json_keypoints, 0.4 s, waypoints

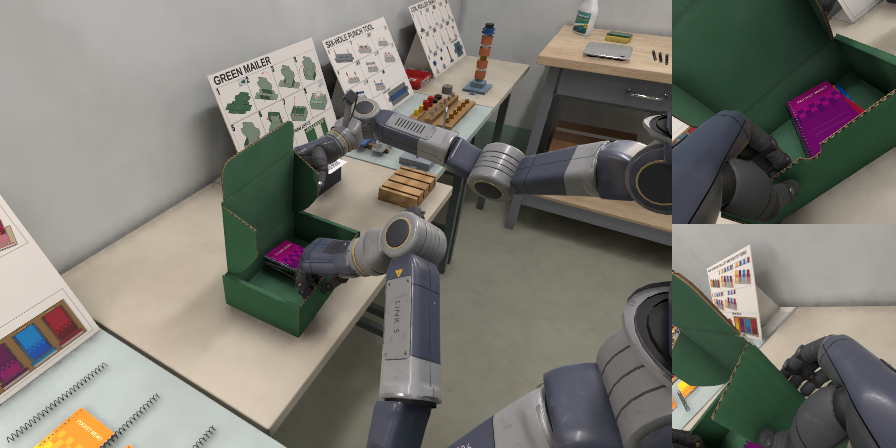R 657 -85 945, -37 83 -42, 91 41 1, 48, tips 14 15 124, 21 77 125, 4 77 125, -12 78 122, -27 80 109. L 525 42 859, 25 0 -97, -97 -1 -25, 0, tips 15 -39 123, 20 -51 124, 4 -51 125, -13 -51 121, -28 -52 109. Base. Camera 211 515 1402, 42 -69 -59, -86 -52 0
{"right": {"points": [701.4, -185.0, 995.6, 626.4, -99.3, 944.9, 688.2, -71.7, 945.3], "thumb": [14.0, 14.6, 124.4], "index": [20.8, 77.5, 125.1], "middle": [4.5, 77.0, 125.0], "ring": [-12.3, 77.8, 121.9], "little": [-27.2, 79.6, 109.1]}, "left": {"points": [495.5, 42.3, 975.1, 515.4, 42.1, 856.3, 534.8, 42.3, 861.2], "thumb": [14.7, -38.9, 123.3], "index": [19.6, -51.3, 124.3], "middle": [3.6, -50.7, 125.1], "ring": [-12.8, -50.7, 120.8], "little": [-27.9, -51.8, 108.8]}, "base": [0.0, 0.0, 0.000]}

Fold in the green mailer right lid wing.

{"right": {"points": [704.1, -180.1, 995.8, 640.3, -89.1, 945.3, 681.9, -71.1, 945.5], "thumb": [15.5, 23.7, 123.4], "index": [20.7, 72.1, 125.2], "middle": [4.5, 74.7, 124.8], "ring": [-12.3, 72.0, 121.9], "little": [-27.2, 73.8, 109.0]}, "left": {"points": [496.4, 42.0, 967.6, 515.3, 42.2, 848.7, 534.7, 42.7, 853.5], "thumb": [17.8, -63.5, 112.4], "index": [20.2, -38.3, 118.2], "middle": [4.4, -43.6, 121.8], "ring": [-12.0, -46.5, 118.8], "little": [-27.7, -50.4, 108.3]}, "base": [0.0, 0.1, 0.000]}
